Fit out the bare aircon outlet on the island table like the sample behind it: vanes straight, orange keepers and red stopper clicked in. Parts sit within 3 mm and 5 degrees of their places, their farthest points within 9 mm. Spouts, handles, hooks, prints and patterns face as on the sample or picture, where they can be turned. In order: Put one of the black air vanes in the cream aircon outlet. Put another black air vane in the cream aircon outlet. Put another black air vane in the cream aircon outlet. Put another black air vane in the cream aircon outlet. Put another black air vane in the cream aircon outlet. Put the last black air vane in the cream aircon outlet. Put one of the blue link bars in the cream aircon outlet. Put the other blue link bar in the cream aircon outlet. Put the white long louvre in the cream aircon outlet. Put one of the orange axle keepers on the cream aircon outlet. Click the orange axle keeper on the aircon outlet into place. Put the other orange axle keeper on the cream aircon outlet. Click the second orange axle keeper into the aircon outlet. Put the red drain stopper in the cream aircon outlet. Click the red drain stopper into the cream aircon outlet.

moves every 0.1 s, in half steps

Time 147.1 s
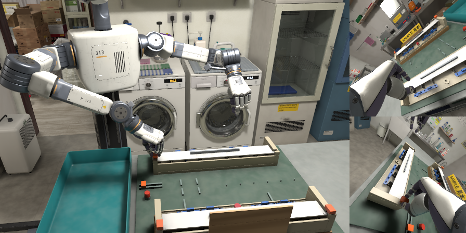C529 R477655458506600501600494497005t516531624i516557626m507545563r490543556l478542551e378569447 L556627490506599490485511598007t515469624i515438625m506457574r490460566l478461559e550604598

R500510500
R500510500
hold
R500510500
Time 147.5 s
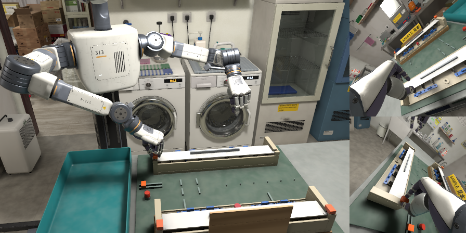C529 R477655458506600500600494497004t517531624i516557626m507545563r490543556l478542551e378570447 L556627490506599490485511598007t515469624i515438625m506457574r490460566l478461559e550604598

hold
hold
R499510502
hold
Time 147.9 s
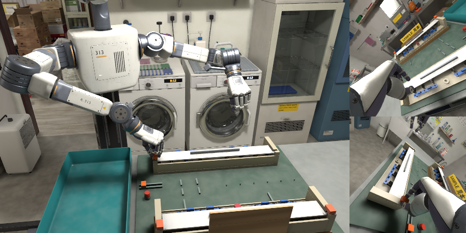C529 R477655458506600500600494497004t517531624i516557626m507545563r490543556l478542551e378570447 L556627490506599490485511598007t515469624i515438625m506457574r490460566l478461559e550604598

hold
hold
R500508500t505540480
R500504500
R500502500
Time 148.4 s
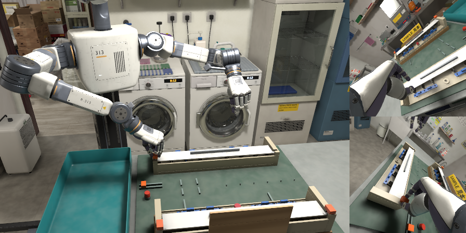C529 R477655458506600500600494497004t517531624i516557626m507545563r490543556l478542551e378570447 L556627490506599490485511598007t515469624i515438625m506457574r490460566l478461559e550604598

R499500502
hold
R500500500
hold
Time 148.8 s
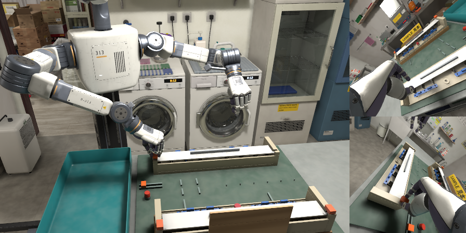C529 R477655458506600500600494497004t517531624i516557626m507545563r490543556l478542551e378570447 L556627490506599490485511598007t515469624i515438625m506457574r490460566l478461559e550604598

hold
hold
R500496500t504540480i509460475
R500492500
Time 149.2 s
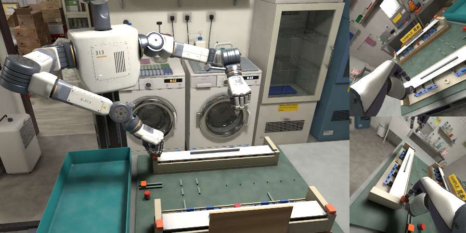C529 R477655458506600501600494497004t517531624i516557626m507545563r490543556l478542551e378570447 L556627490506599490485511598007t515469624i515438625m506457574r490460566l478461559e550604598

R500488500
R500488500
R500492500
R500496500
